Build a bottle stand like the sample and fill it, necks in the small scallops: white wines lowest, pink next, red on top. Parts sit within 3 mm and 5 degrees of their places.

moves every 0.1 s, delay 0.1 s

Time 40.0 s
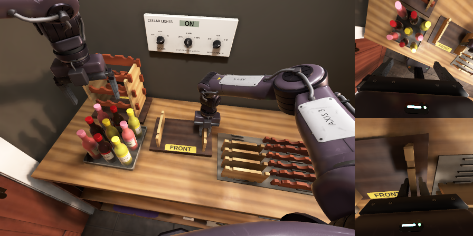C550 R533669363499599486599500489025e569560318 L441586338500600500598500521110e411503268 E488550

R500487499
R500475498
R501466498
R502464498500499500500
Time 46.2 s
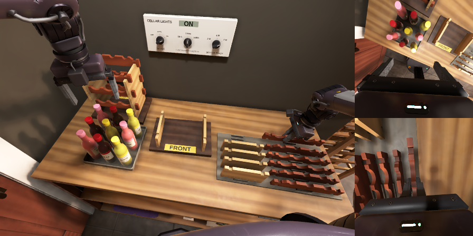C550 R627666356483599503517500599012e612557293 L440586339500600500598500521110e410504269 E488550

R451482509
R449483509
R449484509500499500500
R449485509
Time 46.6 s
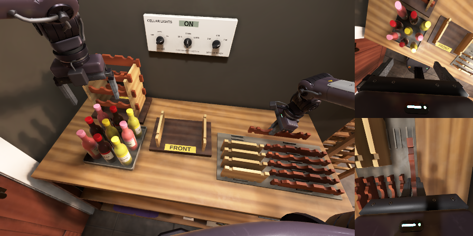C550 R607659360483599503516500599012e613552292 L440586339500600500598500521110e410504269 E488550

R449485509
R450486509
R449486509500499500500
R448487509
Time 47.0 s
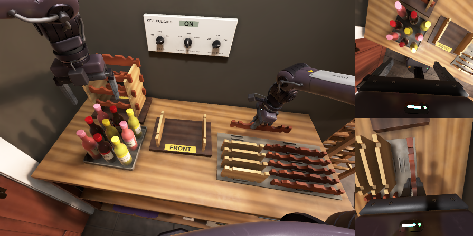C550 R585653365483599503515500599012e609550296 L440586339500600500598500521110e410504269 E488550

R448488509
R449490509500499501500
R448492509
R448493509
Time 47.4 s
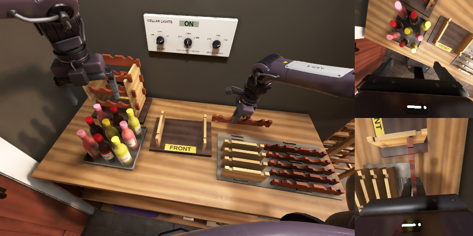C550 R562648369483598502514500599012e601549304 L440586339500600500598500521110e411503269 E488550

R448495510
R448497509501499499500
R448499509
R448499509
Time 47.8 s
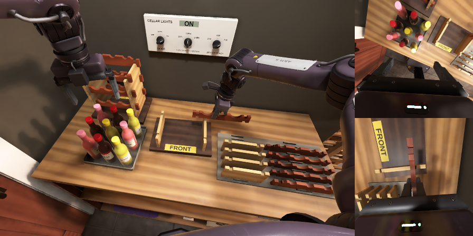C550 R540646374483599502513500599012e587550312 L440586338500600500598500521110e411503269 E488550

R448500509
R449501509500499501500
R449502509
R452503509501499500500
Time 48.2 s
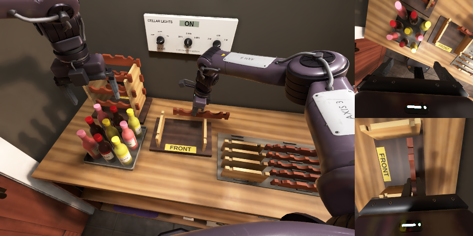C550 R520647378483599502512500599012e569552319 L441586338500600500598500521110e411503268 E488550

R461504506
R473503504
R487501501
hold
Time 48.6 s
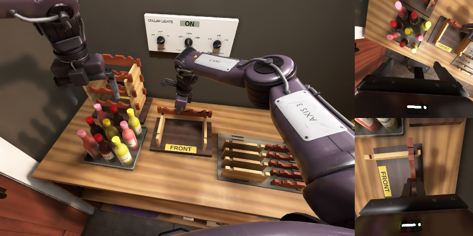C550 R500649383483599502511500599012e550556319 L441586338500600500598500521110e411503268 E488550

R503499498
hold
hold
hold
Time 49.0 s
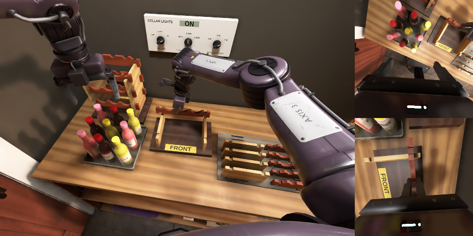C550 R499649383483598502511500599012e548556319 L441586338500600500598500521110e411503268 E488550

hold
hold
R502499497
R503499497
